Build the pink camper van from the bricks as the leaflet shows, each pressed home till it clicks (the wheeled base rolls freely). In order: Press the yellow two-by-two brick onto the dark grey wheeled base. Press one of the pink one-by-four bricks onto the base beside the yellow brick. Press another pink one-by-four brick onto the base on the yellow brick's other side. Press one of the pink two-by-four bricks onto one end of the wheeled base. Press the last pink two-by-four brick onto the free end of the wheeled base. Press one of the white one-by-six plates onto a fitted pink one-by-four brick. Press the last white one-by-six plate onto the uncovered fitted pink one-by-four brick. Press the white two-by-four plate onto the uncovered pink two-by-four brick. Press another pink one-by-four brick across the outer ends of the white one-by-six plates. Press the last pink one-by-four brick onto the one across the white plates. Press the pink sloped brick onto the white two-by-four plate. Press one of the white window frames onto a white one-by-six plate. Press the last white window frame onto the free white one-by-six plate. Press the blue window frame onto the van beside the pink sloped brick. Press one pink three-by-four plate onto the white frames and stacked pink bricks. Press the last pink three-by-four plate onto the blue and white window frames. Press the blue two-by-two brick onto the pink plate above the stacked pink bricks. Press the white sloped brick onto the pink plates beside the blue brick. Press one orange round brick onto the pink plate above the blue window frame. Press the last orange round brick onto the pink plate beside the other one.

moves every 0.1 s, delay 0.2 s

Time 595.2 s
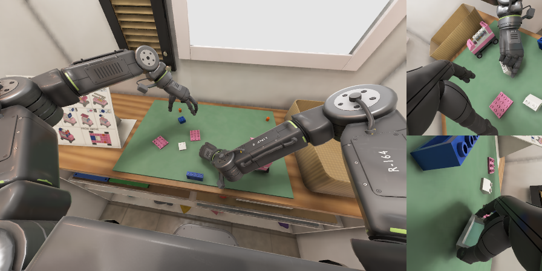C551 R508626329526579555409500542039t513509605i513582606m505537553r491536547l482535543e578546302 L480587354500600500401500515081t513510603i520412605m505411605r492466555l482467550e405544308 E508551

Rt500498500i500502500
Rt500498500i500502499
Rt500494500i500503499m500500501r500500501l500500501
R500499499t500489500i500504499m500499505l500499502
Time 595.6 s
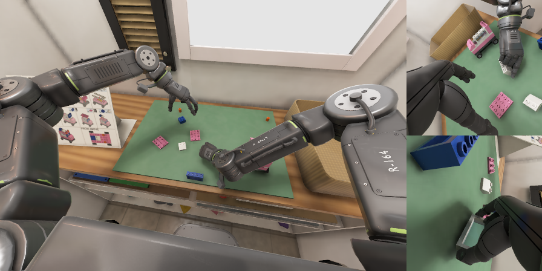C551 R508626329526579555409500542042t513507605i513584605m505537553r491536547l482535543e578546302 L480587354500600500401500515081t513510603i520412605m505411605r492466555l482467550e405544308 E508551

Rt500490500m500500505r500498505l501498503
Rt500493500m500500505r500499503l501499504
Ri500499500m500500505r500498504
Rr500498503l500500502
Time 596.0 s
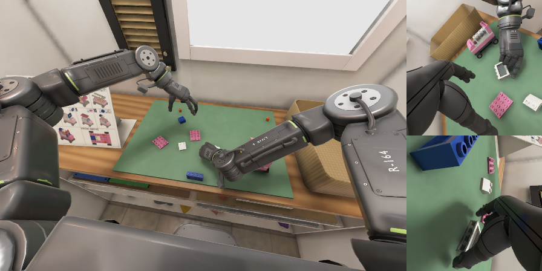C551 R508626329526579555409500542054t513496605i513588604m505537557r491535550l482533545e578545302 L480587354500600500401500515081t513510603i520412605m505411605r492466555l482467550e405544308 E508551

R501499499i500497501r500499503
Rm500500501l500500501
R501497499l500500501 L502499498500499500500t500493501i500502500m500502500
R501485499r500501501l500500501 L505502495500494500500t500488501i500508500m500508500
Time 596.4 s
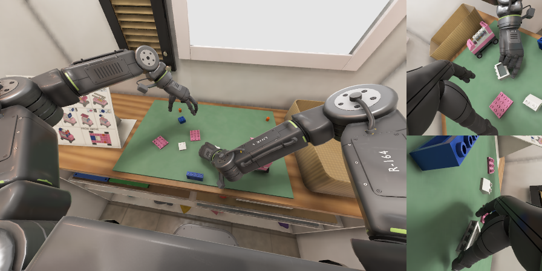C551 R508626329526579555409500542054t513494605i513586605m505537562r492533554l482533548e578545302 L480587354500600500401500515081t513510603i520412605m505411605r492466555l482467550e405544308 E508551

R501470499l500500501 L510506490500488500500t500484501i500511500m500512500
R509456502498499501500l500500501e516461488 L516511485500479500500t500487500i500509499m500512500
R519448506495499503500r500500501e526449479 L522514480500472500500t500487500i500509499m500512500e493492494
R535451513490498504500 L527517476501466500500t500486500i500512500m500512500
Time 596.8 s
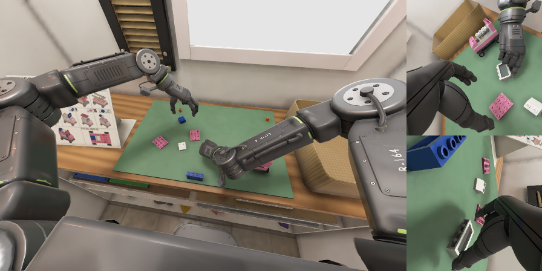C551 R508620329526579555409500542054t513494605i513585605m505537562r492534555l482533549e579542301 L482589353500600500400500506063t513497604i520423605m505420605r492466555l482467550e404544307 E508551

R548457518486498505500l501500501e546451458 L530519473501463500500t500492500i500513500m500512500
R558464522483497507500e545459454 L531520472500461500500t500495500i500511500m500511500
R559469522483497508500e528457457 L530520472500462499500t500497500i500505500m500505500
R549475519486498507500e504454469 L525516478500468498500t500501500i500499500m501500500
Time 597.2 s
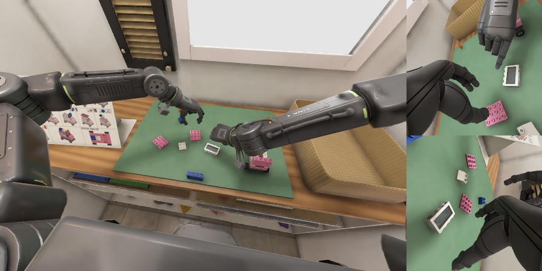C551 R520605333521586546408502540054t513494605i513585605m505537562r492534556l482533550e591525292 L490595345498600500406499467036t513484604i520436605m505435605r492466555l482467550e403541306 E508551

R536481517491500506500e493463480 L518512484501476498500t500495499i500502500m500502499r499500499l500500499
R526485515494500504500e501485488 L513509488501482498500t500499500i500501500m500502500r499500500l499500500
R522489512494500503500e521514491 L510509490500485499500t500497500m500502500l500500499
R521491509494499503500e533533491 L511508490500486500500t501491498i500505499m500505499r500499498l500500499
